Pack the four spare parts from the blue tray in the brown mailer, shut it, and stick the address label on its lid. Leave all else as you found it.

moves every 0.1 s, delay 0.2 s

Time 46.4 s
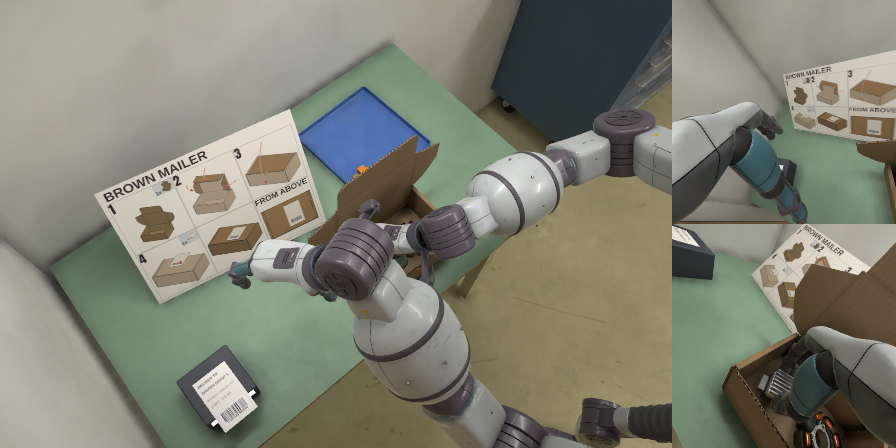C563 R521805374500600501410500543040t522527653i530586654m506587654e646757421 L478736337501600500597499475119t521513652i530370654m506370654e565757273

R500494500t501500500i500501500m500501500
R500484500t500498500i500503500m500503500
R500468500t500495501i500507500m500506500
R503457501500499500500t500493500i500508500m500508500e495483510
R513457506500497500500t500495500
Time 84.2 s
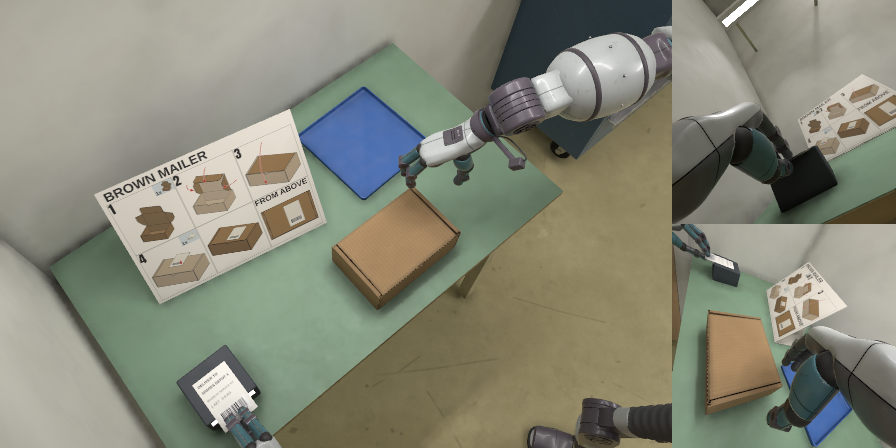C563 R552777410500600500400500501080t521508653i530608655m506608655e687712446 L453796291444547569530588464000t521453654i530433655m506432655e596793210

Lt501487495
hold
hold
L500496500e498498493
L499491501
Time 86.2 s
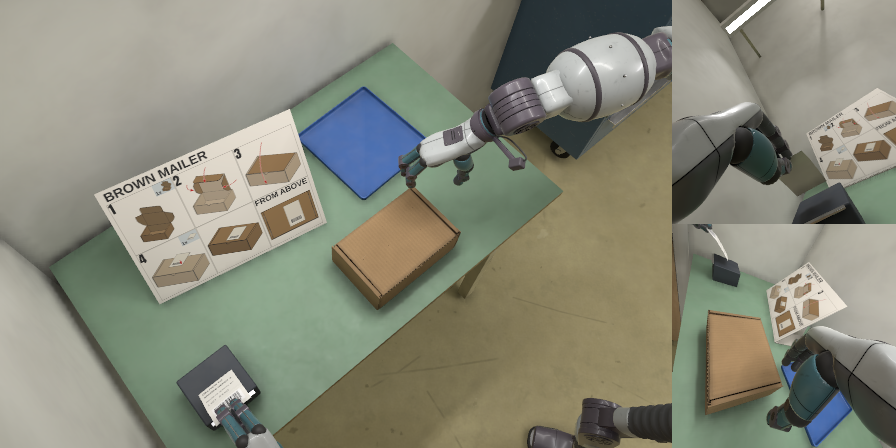C563 R552777410500600500400500501080t521508653i530608655m506608655e687712446 L453771291444547569530588464000t522450652i530435654m506434654e589786195

Lt502490497m500505498
B498497500
B494492500
B489486500
B485481500
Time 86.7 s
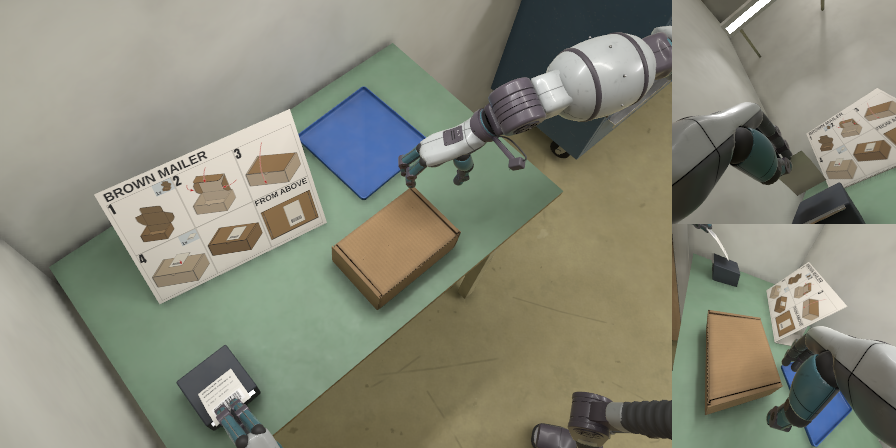C563 R552777411500600500400500501080t521508653i530608655m506608655e688712447 L454771291445547569530588464000t522451652i530435654m506434654e590786196

B481476500
B477472500
B475469500
B473466500
B472464500
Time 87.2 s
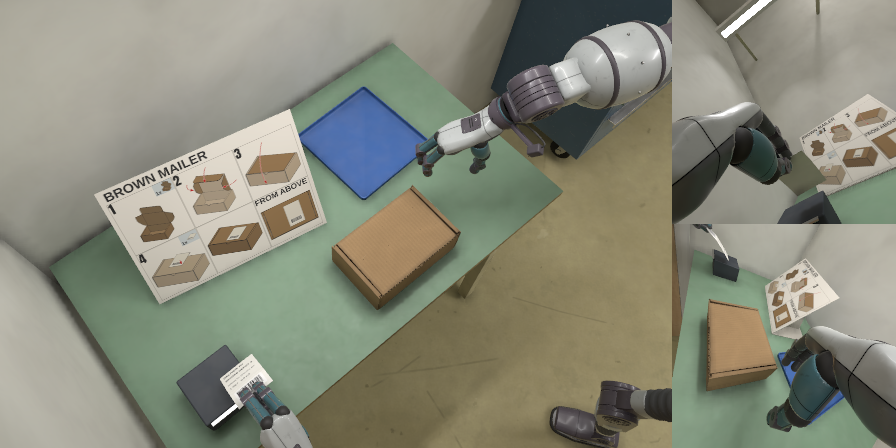C563 R565777420500600500400500501080t521508653i530608655m506608655e702712457 L466771300445547569530588464000t522451652i530435654m506434654e604786206

B471463500
B471464500
B471465500
B473466500
B475469500
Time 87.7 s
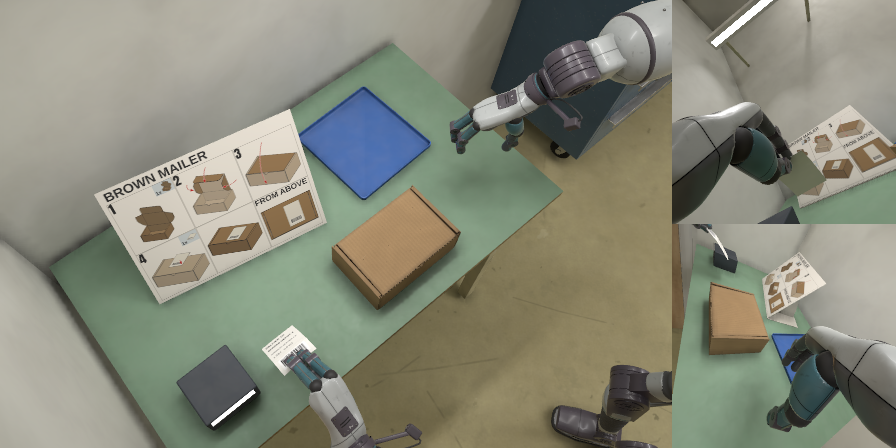C563 R585777435500600500400500501080t521508653i530608655m506608655e722712472 L486771315444547569530588464000t522451652i530435654m506434654e624786220

L499501500 B478472500
B481476500
B485481500
B490487500
B494492499
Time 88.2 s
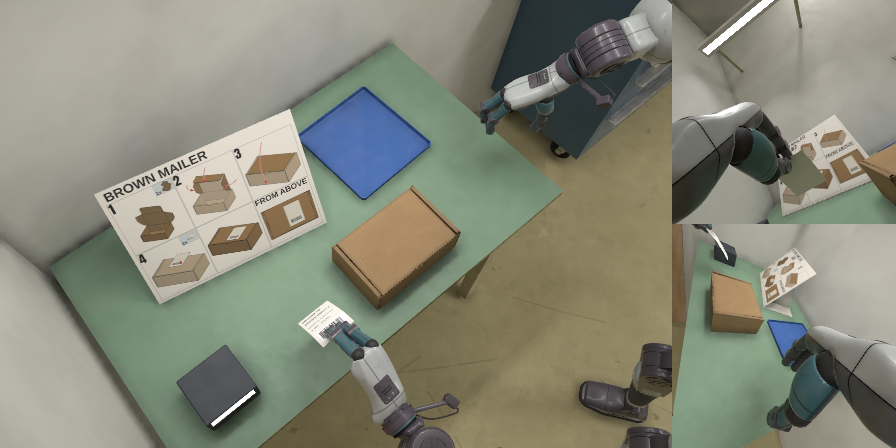C563 R601777447500600500400500501080t521508653i530608655m506608655e736712483 L503771327444547568530588464000t522451652i530435654m506434654e639786231

hold
hold
hold
hold
hold
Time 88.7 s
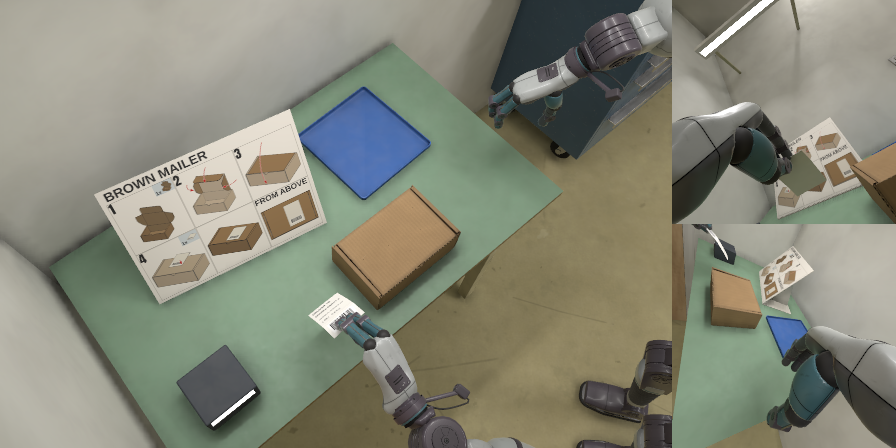C563 R603777449500600500400500502080t521508653i530608655m506608655e739712484 L505771329444547569530588464000t522451652i530435654m506434654e640786233

hold
hold
hold
hold
hold
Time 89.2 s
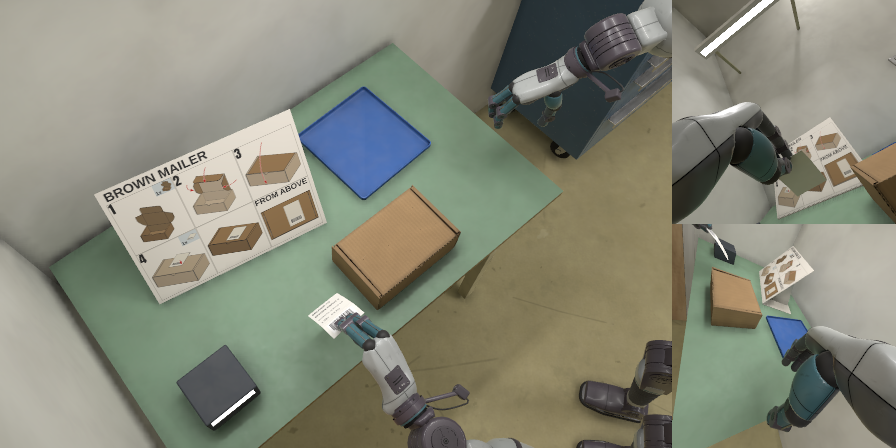C563 R603777449500600500400500502080t521508653i530608655m506608655e739712484 L505771329445547569530588464000t522451652i530435654m506434654e640786233

Le504506512
Le507512523
L500500501e509513529
Le508512530
Le508510531
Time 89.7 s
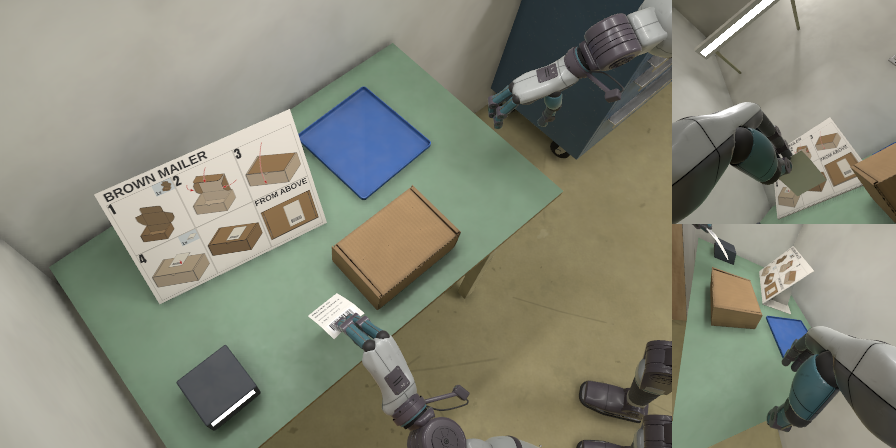C563 R603777449500600500400500502080t521508653i530608655m506608655e739712484 L505771329445547569530588464000t522451652i530435654m506435654e643790241

Le508510532
Le507508535
L500500500e506506536
Le504504528
hold
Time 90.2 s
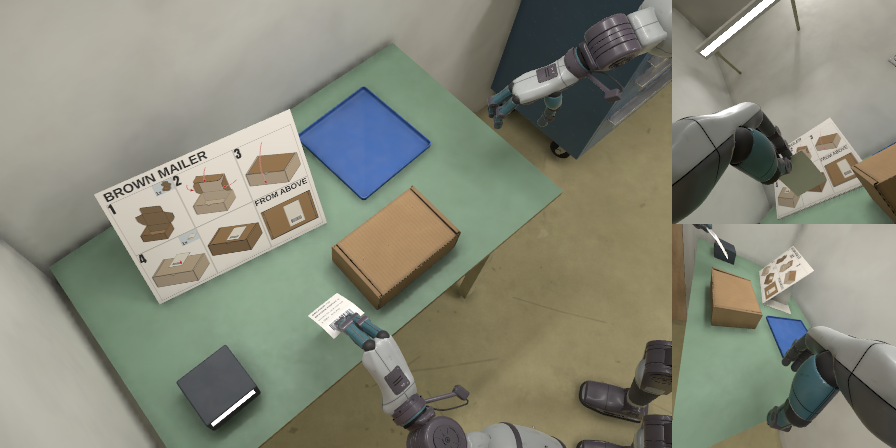C563 R603777449500600500400500502080t521508653i530608655m506608655e739712484 L505771329445547569530588464000t522451652i530435654m506435654e647794259

hold
hold
hold
L500501500
R497500498t500502500i500498500m500497500 L501500503
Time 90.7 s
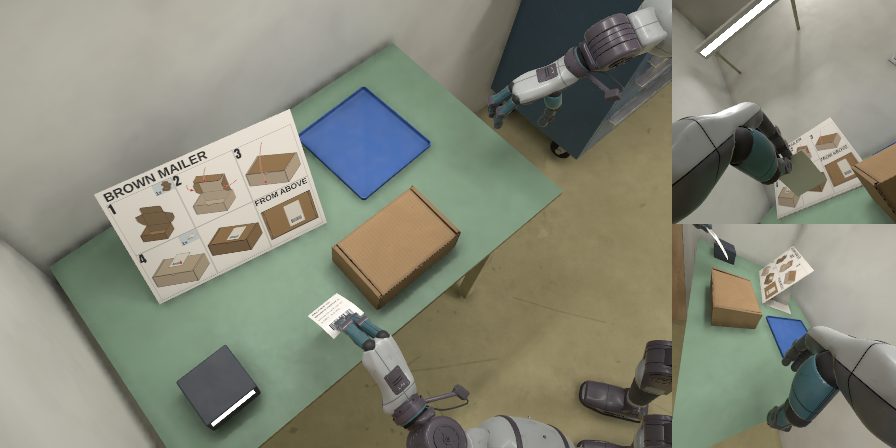C563 R603777449500600500400500502080t521508653i530608655m506608655e739712484 L505771329445547569530588464000t522451652i530435654m506435654e647795262

R491500494t500506500i500494500m500493500 L504499508e502500491
R482500486t500509500i500491500m500490500 L510498517e502500479
R470500477t500511500i500490500m500490500 L516497528499500499500e503500475
R461500470t500510500i500490500m500490500 L521496538e504500480
R457500468t500509500i500489500m500489500 L524495543499500500500e504500488
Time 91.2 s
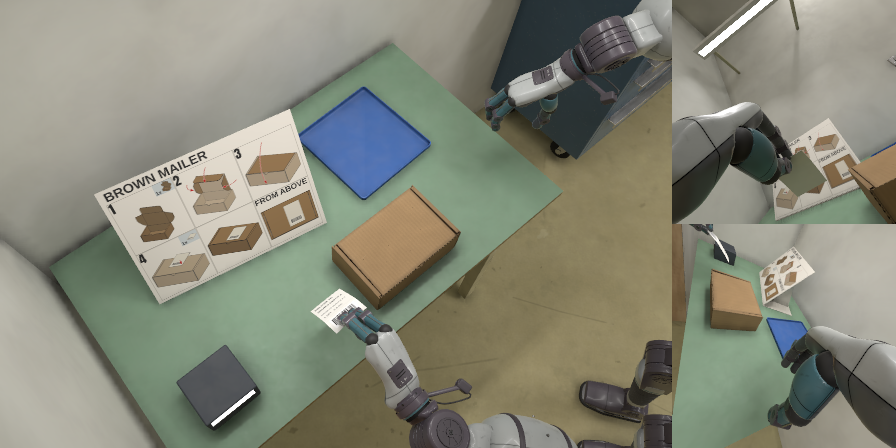C563 R598777445500600500400500502065t521515653i530601655m506600655e730720483 L508771334445548568530588463000t522451652i530435654m506435654e648795255

R456501468t500509500i500489500m500489500 L526497544e507504501
R456500467t500509500i500489500m500489500 L527498544e507505505
R456499467t500510500i500489500m500489500 L528498544501500501500e505503503
R456499466t500511500i500494500m500494500 L528498543502500501500e503501503
R457500466t500511500i500494500m500494500 L527502542501501500500e505503508
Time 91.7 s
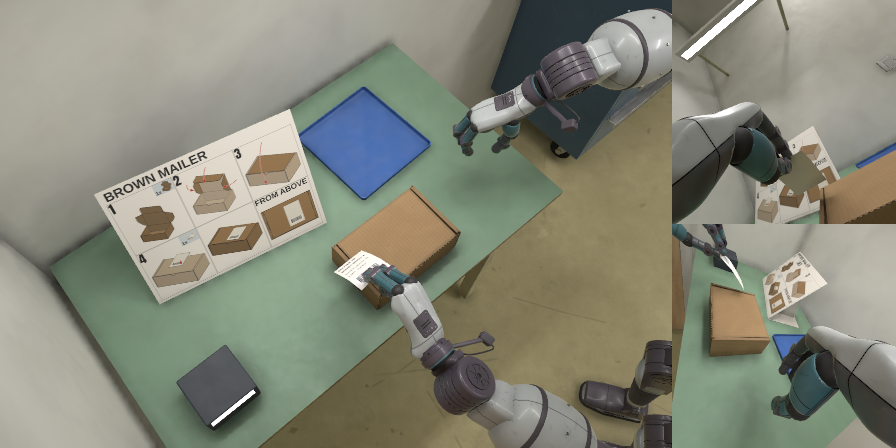C563 R572776426500600500400500502030t521531654i530582655m506581655e703736473 L522769359444549567531587462000t522451652i530435654m506435654e650796254

R458500468t500502499i500496499m500497499 L526504540500501499500e507505515
R464500473t501511496i500488497m500493498 L522503534499500499500e509505519
R474500481500500501500t500502500i500498500m500498500 L516503524e507504514
R486500489t500506499i500497499m500499500 L509501514499500500500e502501506
R495500496t501512497i500494498m500497499
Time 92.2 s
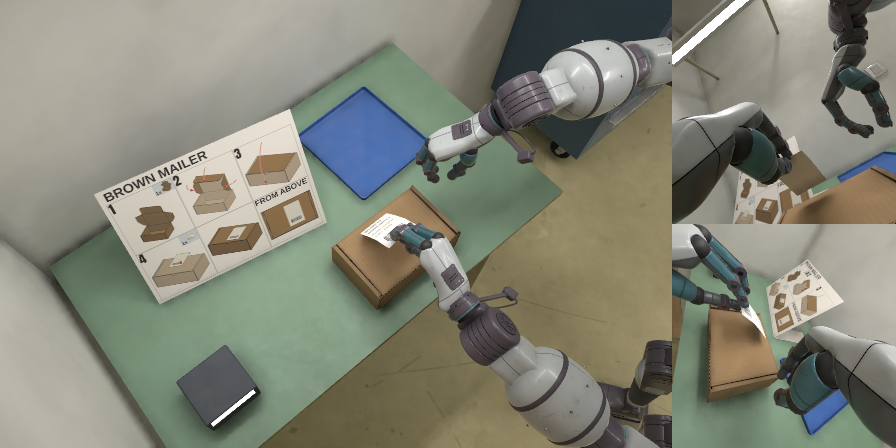C563 R553776411501600500400501501008t522543652i530571653m506573654e680742461 L534770377445549567532587462000t522451652i530434654m506435654e655798261

Rt500498501i500502501m500501501 L501499501
Rt499494502m500502501
hold
L500502500
L501506500500498499500
